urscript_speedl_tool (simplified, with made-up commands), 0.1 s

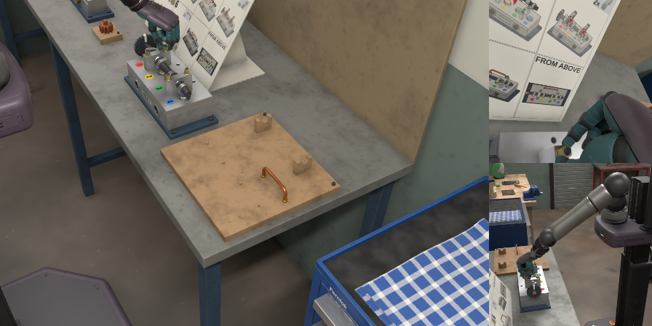R -184 854 1354, 0 100 0, 100 0 -2, 2, tips 15 34 125, 16 58 126, 6 44 73, -10 40 66, -21 39 59. Base. Camera 971, 2 69 73, 100 -3 0

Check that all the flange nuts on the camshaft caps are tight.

speedl(in_tool([0.000, 0.000, 0.000, 0.02, 0.00, 0.04]), a=5)
rq_move(255)
set_thumb([0.004, 0.015, -0.002])
set_index([0.011, -0.023, -0.001])
set_middle([0.000, 0.000, 0.000])
set_ring([0.000, 0.000, 0.000])
set_little([0.000, 0.000, 0.000])
set_base([0.000, 0.000, 0.00])
